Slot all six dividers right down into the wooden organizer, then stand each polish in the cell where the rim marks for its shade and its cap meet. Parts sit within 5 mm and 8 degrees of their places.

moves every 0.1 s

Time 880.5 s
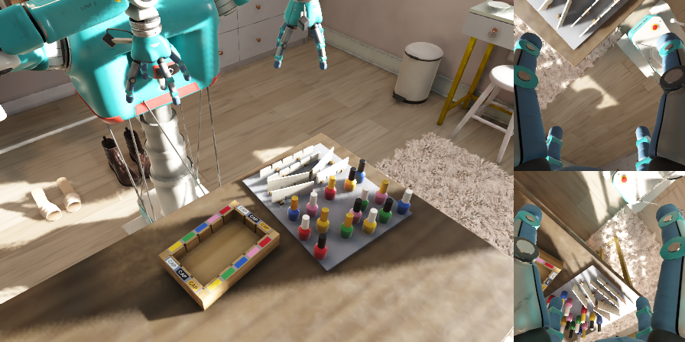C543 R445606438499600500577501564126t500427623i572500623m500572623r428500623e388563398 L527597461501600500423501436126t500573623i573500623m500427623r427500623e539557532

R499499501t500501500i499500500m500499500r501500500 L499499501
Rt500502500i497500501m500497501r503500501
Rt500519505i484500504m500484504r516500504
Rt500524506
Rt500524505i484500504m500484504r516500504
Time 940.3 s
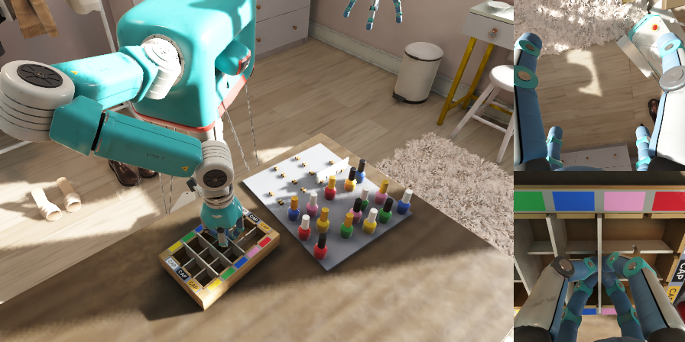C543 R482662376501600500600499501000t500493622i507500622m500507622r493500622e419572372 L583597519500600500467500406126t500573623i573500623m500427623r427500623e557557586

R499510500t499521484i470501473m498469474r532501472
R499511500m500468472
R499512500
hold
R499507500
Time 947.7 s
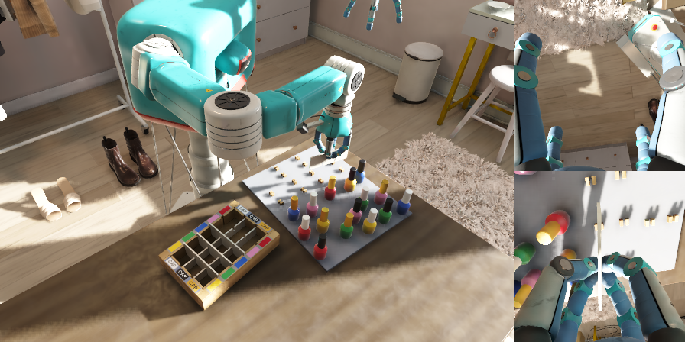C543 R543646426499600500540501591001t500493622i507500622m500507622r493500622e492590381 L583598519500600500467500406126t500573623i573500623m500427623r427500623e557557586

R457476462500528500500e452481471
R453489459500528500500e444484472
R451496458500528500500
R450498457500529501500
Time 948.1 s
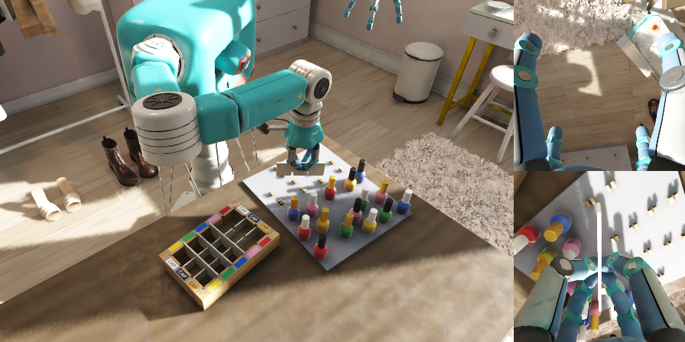C543 R522641409500600499575501566001t500493622i507500622m500507622r493500622e468582369 L583598519500600500467500406126t500573623i573500623m500427623r427500623e557557586

R451498457500528501500
R451499458500528500500
R451500458500528500500
R453503459500528500500
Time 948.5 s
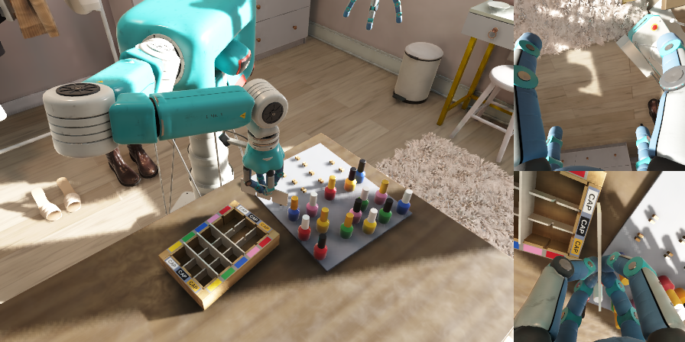C543 R501642391499600499596501529001t500493622i507500622m500507622r493500622e438577367 L583597519500600500467500406126t500573623i573500623m500427623r427500623e557557586

R459513464500526500500
R468522472500522501500
R481523484500515501500
R493518494500507500500
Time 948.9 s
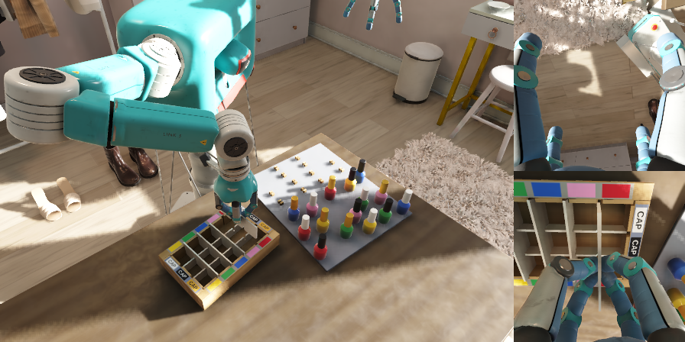C543 R489651381499600500600501501001t500493622i507500622m500507622r493500622e423573371 L583597519500600500467500406126t500573623i573500623m500427623r427500623e557557586

R499509499500502500500
hold
hold
hold
R499501501499500498500
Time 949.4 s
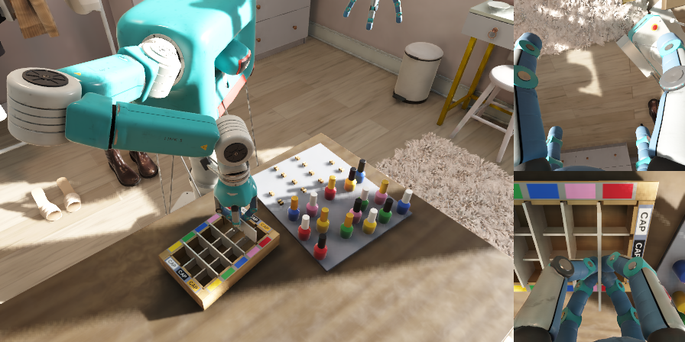C543 R489652381499600500600501501001t500493622i507500622m500507622r493500622e423573371 L583597519500600500467500406126t500573623i573500623m500427623r427500623e557556586

R499503501499501496500
R499504500
R499504500
R500504500
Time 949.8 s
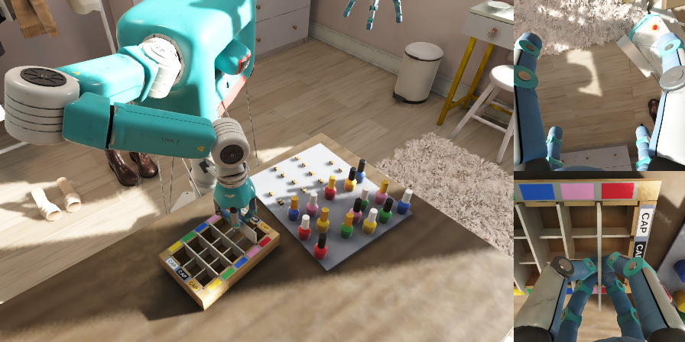C543 R489654381502600499600498500001t500493622i507500622m500507622r493500622e422573371 L583597519500600500467500406126t500573623i573500623m500427623r427500623e557556586

R500503500
hold
Rt500521485m500469472r531500472
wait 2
R499500500
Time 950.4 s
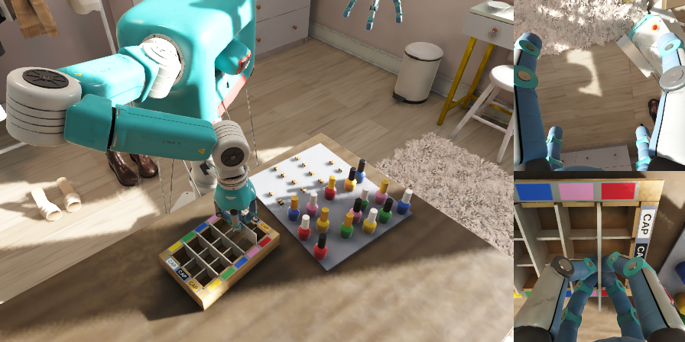C543 R489655381502600499600498500001t500493622i507500622m500507622r493500622e423573371 L583597519500600500467500406126t500573623i573500623m500427623r427500623e557556586

R500502500
R500506500
R499509500
R499511500
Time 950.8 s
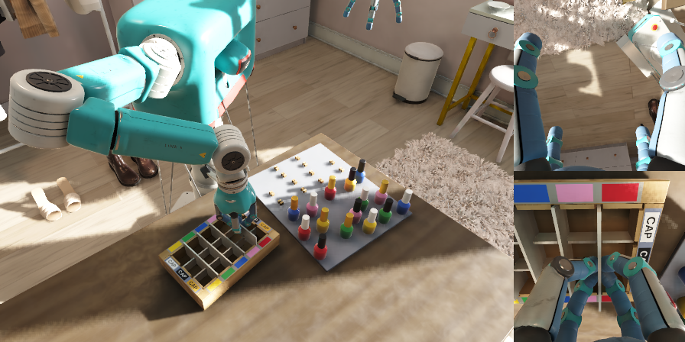C543 R489658381502600499600498500001t500493622i507500622m500507622r493500622e424574370 L583597519500600500467500406126t500573623i573500623m500427623r427500623e557556586

R500512500
R500511500
R499511500
R499510500
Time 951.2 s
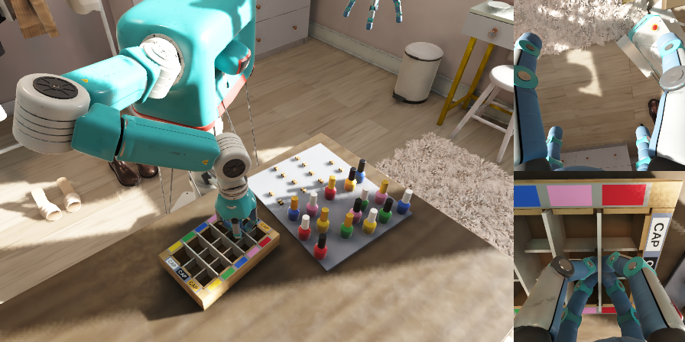C543 R489662381503600498600497500001t500493622i507500622m500507622r493500622e425576369 L583597519500600500467500406126t500573623i573500623m500427623r427500623e557556586

R499510500t500522484i470500474
R499511500
hold
R499507500
R499502500
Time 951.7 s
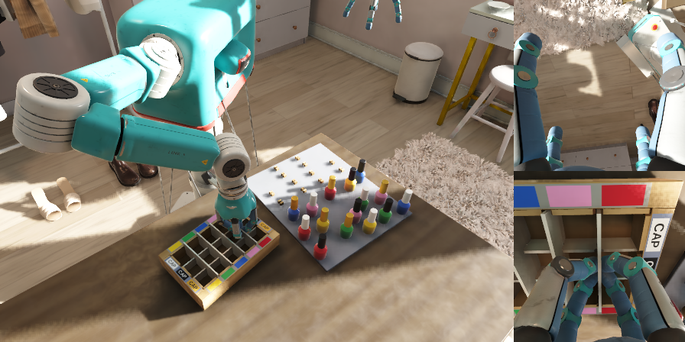C543 R489662381503600498600497499000t500493622i507500622m500507622r493500622e425576369 L583598519500600500467500406126t500573623i573500623m500427623r427500623e557557586

R499500500
R499500500
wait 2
Rt500517488i476500482m500475481r525500481
Rt500506497i491500495m500491495r509500495
Rt500499500i501500500m500501500r499500500
Rt500498500i502500500m500502500r498500500
R500500500t500497500i503500500m500503500r497500500
Rt500496500i504500500m500504500r496500500
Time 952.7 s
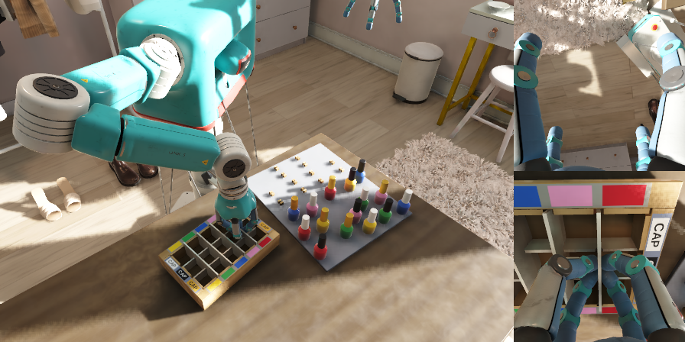C543 R489662381502600499600498500005t500491622i510500622m500510622r491500622e425576369 L583597519500600500467500406126t500573623i573500623m500427623r427500623e557556586

Rt500488500i511500500m500512500r488500500
Rt500486501i513500501m500514501r486500501
Rt500491501i509500501m500510501r490500501
Ri504500501m500507501
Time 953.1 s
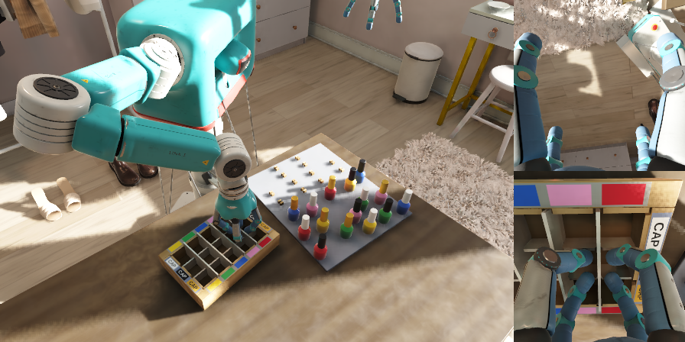C543 R489662381502600499600498500023t500481622i519500622m500518622r482500622e425576369 L583597519500600500467500406126t500573623i573500623m500427623r427500623e557556586

R499499500t500496502i502500501m500506502r494500502
R499494500i502500501m500506502r494500502
R499487500t500495502i502500501r494500502
R502477501t500497501m500501501r498500501
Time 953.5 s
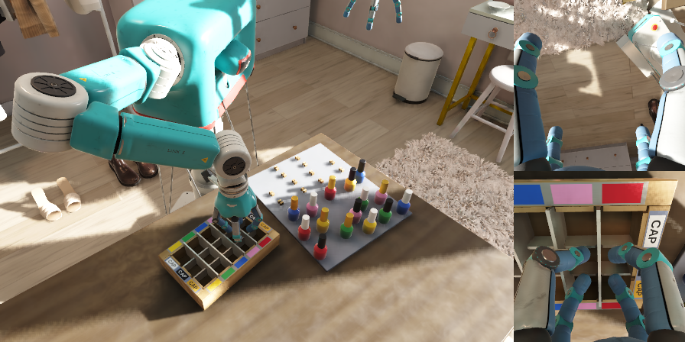C543 R489660381502600499600498500032t500478623i521500623m500523623r477500623e424575370 L583598519500600500467501406126t500573623i573500623m500427623r427500623e557557586

R508468501t500501500i500500501m500498500r501500500
R525466503i499500500r503500500
R541470504i499500500
R552481505500500501500e550512490
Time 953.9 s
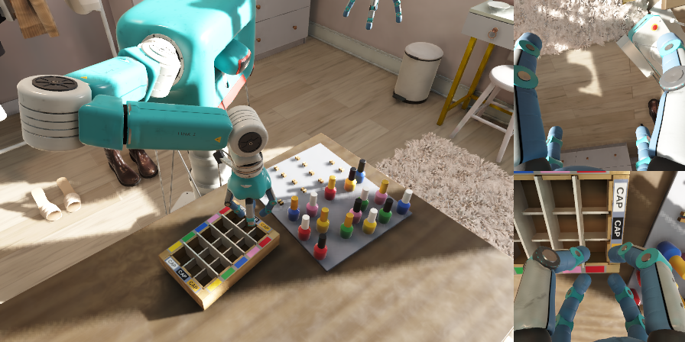C543 R499647382502600499600498500029t500478624i521500624m500522623r479500624e430576368 L583597519500600500467500406126t500573623i573500623m500427623r427500623e557556586

R556490505e557514493
R558495506500499501500t500501500
R557499506
R559499506500500500500
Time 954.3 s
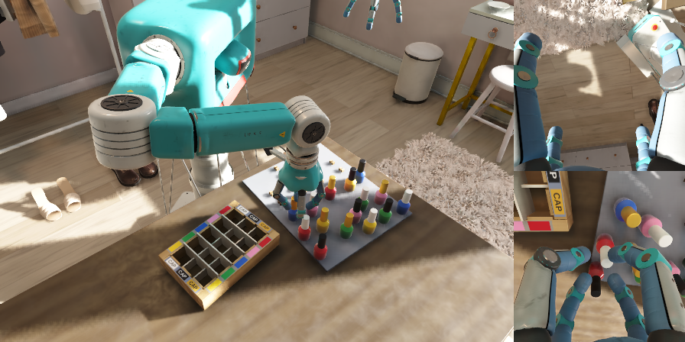C543 R525645383500600499600500500028t500479623i521500623m500521623r479500624e455582366 L583597519500600500467500406126t500573623i573500623m500427623r427500623e557557586

R559498506
R558498506500500500500
R557499505e554509523
R551501505499500500500e549507525
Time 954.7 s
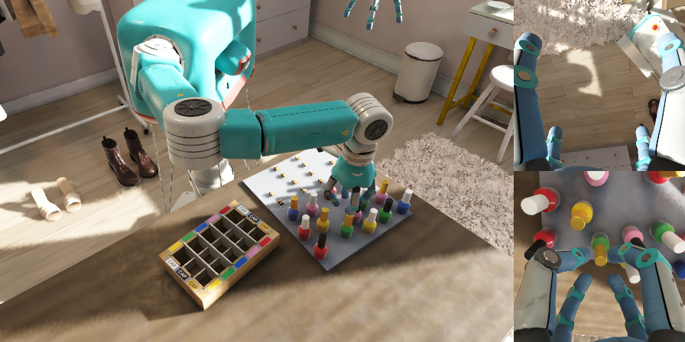C543 R551645385499600500600501500028t500480623i521500623m500521623r479500624e480588374 L583597519500600500467501406126t500573623i573500623m500427623r427500623e557557586

R542503504499500500500e540506525
R527506502
R513507501
R504504500
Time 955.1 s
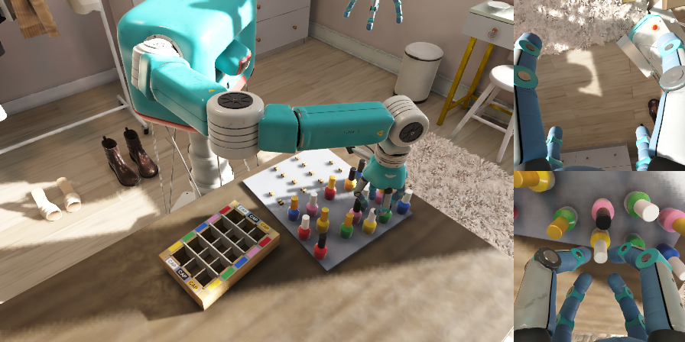C543 R564648386498600500600502500028t500480623i521500623m500521623r479500624e493590381 L583598519500600500467500406126t500573623i573500623m500427623r427500623e557557586

R500501500
hold
hold
R499503500
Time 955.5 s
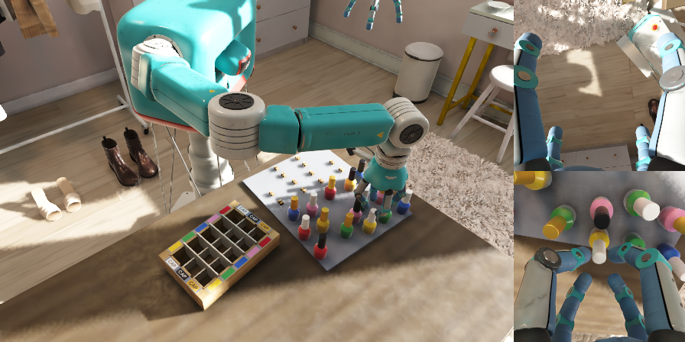C543 R564648386499600500600501500028t500480623i521500623m500521623r479500624e493590381 L583597519500600500467500406126t500573623i573500623m500427623r427500623e557557586

R499508500
R499511500
R499511500
R499509500
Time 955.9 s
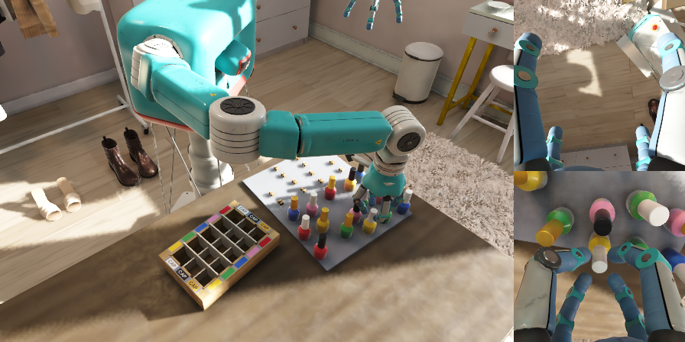C543 R564653386499600500600501500028t500480623i521500623m500521623r479500624e493593381 L583598519500600500467500406126t500573623i573500623m500427623r427500623e557557586

R499507500
R499503500
hold
hold
Rt500506500i494500500m500494500r506500500
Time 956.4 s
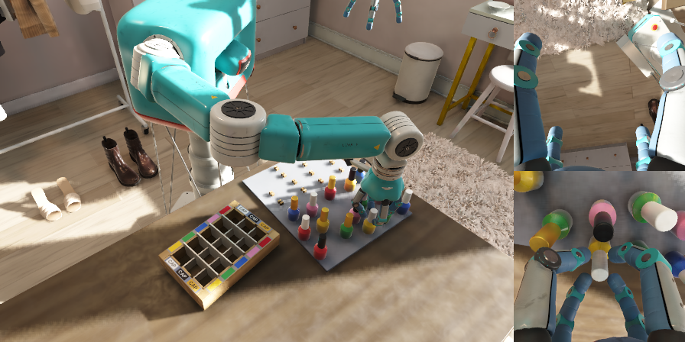C543 R564655386499600500600501500028t500480623i521500623m500521623r479500624e493594381 L583598519500600500467500406126t500573623i573500623m500427623r427500623e557557586

hold
Rt500506500i494500500r506500500
Rt500506499i494500499m500494499r506500499
Rt500506500i494500500m500494500r506500500
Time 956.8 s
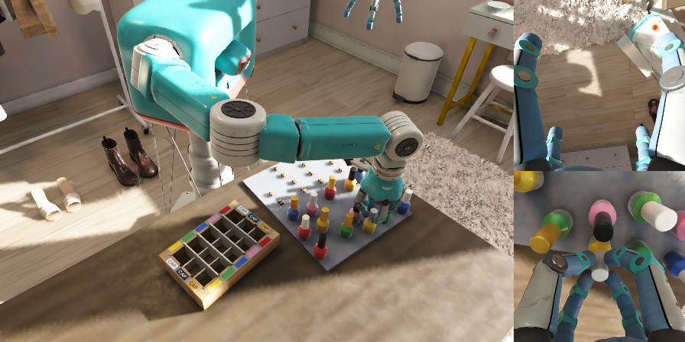C543 R564655386499600500600501500016t500486623i515500624m500516623r486500624e493594381 L583598519500600500467500406126t500573623i573500623m500427623r427500623e557557586

Ri494500500m500494500r506500500
Rt500503499i495500498m500496498r505500498
Rt500509494i486500492m500487492r513500492
Rt500514490i479500485m500479486r521500485
